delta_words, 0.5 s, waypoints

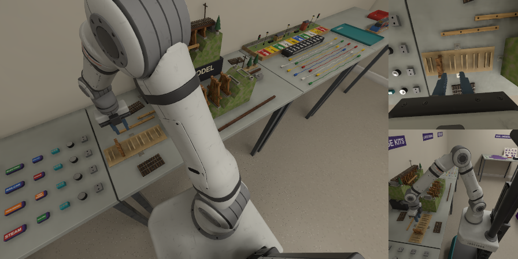R -294 542 405, 1 100 0, 84 -1 54, 28. Base. Head -27 53. Camera 676, 0 80 60, 100 0 0

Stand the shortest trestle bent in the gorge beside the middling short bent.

R left 40 down 46 near 26 tipaway 0
